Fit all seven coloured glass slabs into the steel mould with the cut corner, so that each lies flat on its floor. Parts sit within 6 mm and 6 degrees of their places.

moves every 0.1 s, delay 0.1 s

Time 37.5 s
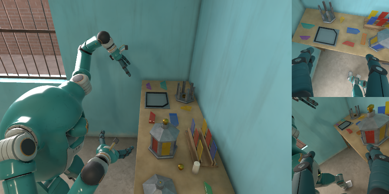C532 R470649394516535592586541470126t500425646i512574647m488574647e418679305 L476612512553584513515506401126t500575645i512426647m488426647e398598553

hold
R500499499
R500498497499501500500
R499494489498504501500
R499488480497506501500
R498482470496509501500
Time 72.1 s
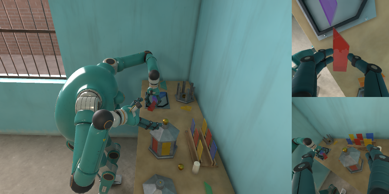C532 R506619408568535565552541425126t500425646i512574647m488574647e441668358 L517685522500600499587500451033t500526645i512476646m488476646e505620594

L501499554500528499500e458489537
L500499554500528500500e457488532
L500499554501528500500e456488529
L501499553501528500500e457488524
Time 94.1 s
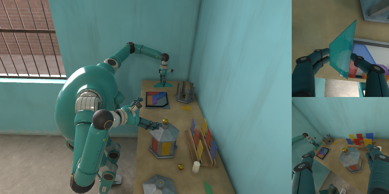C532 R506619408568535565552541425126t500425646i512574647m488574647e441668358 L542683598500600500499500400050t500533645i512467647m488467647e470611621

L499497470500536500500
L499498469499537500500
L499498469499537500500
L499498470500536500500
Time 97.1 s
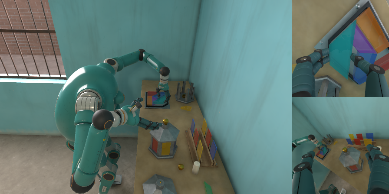C532 R506619408568535565552541425126t500425646i512574647m488574647e441668358 L537690548500600501431499573050t500533645i512467647m488467647e493621608

L500504500
L500504500
L500504500
L500504500
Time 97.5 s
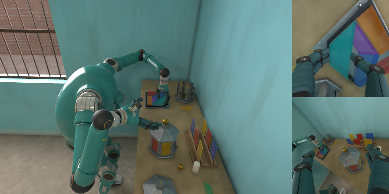C532 R506619408568535565552541425126t500425646i512574647m488574647e441668358 L537693548500600501431499573050t500533645i512467647m488467647e493622608

L500504500
L500503500
L500503500
L500504500t500490498i500509499m500509499
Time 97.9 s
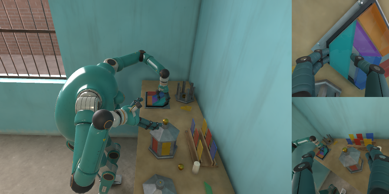C532 R506619408568535565552541425126t500425646i512574647m488574647e441668358 L537695548500600501431499573050t500533645i512467647m488467647e494623608

Lt500500501i500501500m500501500
L499501500t500501500i500498500m500498500
Lt500502499i500497500m500497500
Lt500502499i500495500m500495500
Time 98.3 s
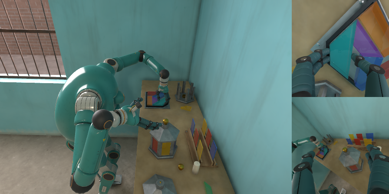C532 R506619408568535565552541425126t500425646i512574647m488574647e441668358 L537696548500600501431499573053t500536646i512466647m488466647e493624608

hold
Lt500502500i500496500m500496500
Lt500501500i500496500m500496500
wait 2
Li500500501m500500501
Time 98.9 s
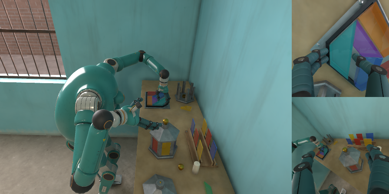C532 R506619408568535565552541425126t500425646i512574647m488574647e441668358 L537696548500600501431499573060t500538645i512461646m488461646e493624608

Lt500501500i500501500m500501500
Li500502500m500502500
L500498500
L500496500
L498490501500499499500
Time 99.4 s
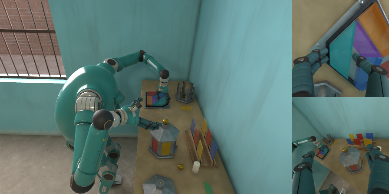C532 R506619408568535565552541425126t500425646i512574647m488574647e441668358 L537696548500600501431499573061t500539645i512462647m488462647e494624608

L494484502500498498500
L485477507501496496500
L473472515502493491500
L471471528503490486500
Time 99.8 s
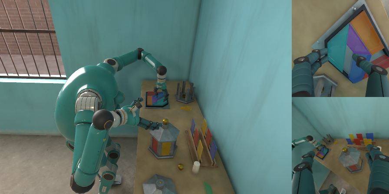C532 R506619408568535565552541425126t500425646i512574647m488574647e441668358 L532687550505600502428502569060t500539645i512462647m488462647e490620611

L480473540503488484500
L491479543502489485500
L498487538501491487500
L501494527501494491500
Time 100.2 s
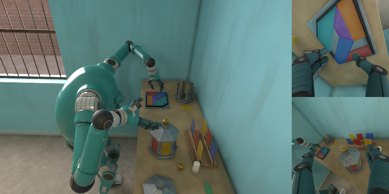C532 R506619408568534565552541425126t500425646i512574647m488574647e441668358 L526677565525597506420517558060t500539645i512462647m488462647e468609622

L502497515501497496500
L501499507500498499500
L501500502500499499500
hold
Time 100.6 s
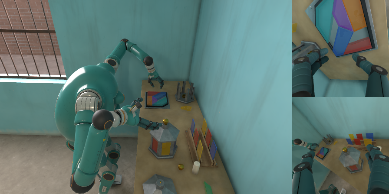C532 R506619408568535565552541425126t500425646i512574647m488574647e441668358 L527676574533594508418524553060t500539645i512462647m488462647e459605624

hold
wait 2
R501500501500499500500
R503500502499498499500
R506500503499497499500
